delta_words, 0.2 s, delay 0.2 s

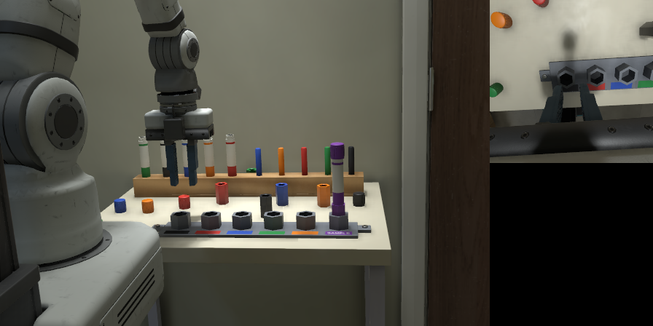R -123 258 1021, -1 100 0, 99 1 -14, 23. Base. Camera 353, -1 23 97, 100 5 0

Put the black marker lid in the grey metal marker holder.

R right 88 up 6 away 28 ccw 5 open 14
